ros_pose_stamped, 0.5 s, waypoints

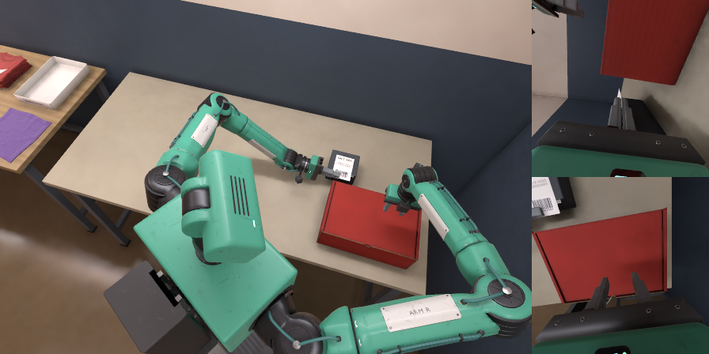R 623 -189 1037, 4 4 -100, 50 -86 -1, 42. L 677 74 897, 49 -86 -11, -6 9 -99, 0. Base. Camera -41 -256 2019, 38 39 -84, 73 -68 1
right_pose: {position: {x: 0.6233, y: -0.1886, z: 1.0369}, orientation: {x: -0.965, y: -0.260, z: -0.024, w: 0.012}}
right_gripper: {position: 0.0421}
left_pose: {position: {x: 0.6771, y: 0.0745, z: 0.8970}, orientation: {x: -0.194, y: 0.720, z: -0.645, w: 0.167}}
left_gripper: {position: 0.0004}
base: {forward: 0.0000, left: 0.0000, turn_left: 0.000}

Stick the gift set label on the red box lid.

right_pose: {position: {x: 0.6232, y: -0.1883, z: 1.0372}, orientation: {x: -0.965, y: -0.260, z: -0.023, w: 0.012}}
left_pose: {position: {x: 0.6537, y: 0.0534, z: 1.0014}, orientation: {x: -0.191, y: 0.696, z: -0.671, w: 0.171}}
left_gripper: {position: 0.0016}
base: {forward: 0.0001, left: 0.0001, turn_left: 0.000}
